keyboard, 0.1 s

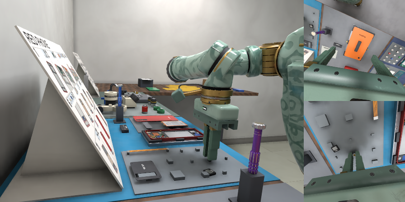R 144 200 468, 0 100 0, -26 0 96, 9. L 231 -13 150, 0 100 0, 40 0 -91, 110. Base. Camera 221, 1 18 98, 100 -5 0

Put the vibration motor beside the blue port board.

R> d1 r7 w1 x3
